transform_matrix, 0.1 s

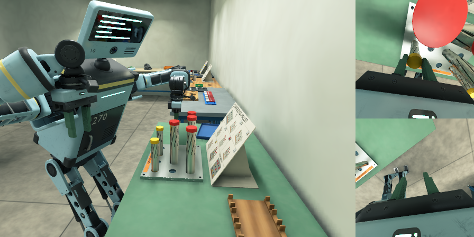R 344 -387 317, 1 0 -100, -1 -100 0, 44. L 381 215 167, -1 0 -100, 37 -93 0, 36. Base. Camera 836 -837 542, -37 88 -29, 92 40 2
right matrix: 1.000 -0.006 0.011 0.344 -0.006 -1.000 0.003 -0.387 0.011 -0.003 -1.000 0.317; gripper: 0.044
left matrix: 0.930 0.369 -0.008 0.381 0.369 -0.930 0.002 0.215 -0.007 -0.005 -1.000 0.167; gripper: 0.036
base: 0.000 0.000 0.000

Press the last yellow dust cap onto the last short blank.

right matrix: 1.000 -0.005 0.010 0.344 -0.005 -1.000 0.003 -0.387 0.010 -0.003 -1.000 0.316
left matrix: 0.930 0.368 -0.006 0.381 0.368 -0.930 0.002 0.215 -0.005 -0.004 -1.000 0.161; gripper: 0.026
